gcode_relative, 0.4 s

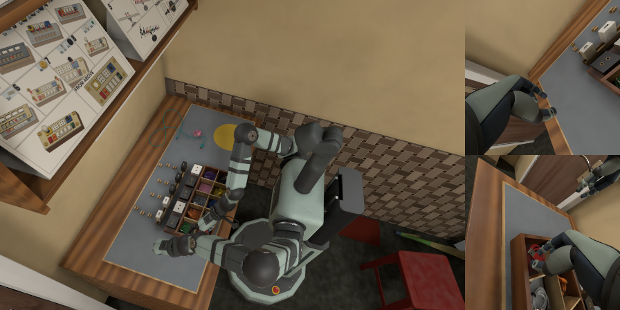R 378 151 57, 0 1 -100, 76 65 0, 5, tips 13 26 104, 14 50 106, 5 37 53, -8 36 47. L 501 292 159, 0 -1 -100, -100 0 0, 14, tips 13 -21 104, 13 -58 105, 5 -37 62, -8 -34 55. Base. Camera 292 559 1224, 4 -59 -81, -97 -21 10

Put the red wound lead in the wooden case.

T1 G91 G1 X1.7 Y0.7 Z-14.8 A0.0 B0.0 C0.0 S0.0
T2 G91 G1 X0.0 Y0.0 Z0.0 A0.0 B0.0 C0.0 S14.1
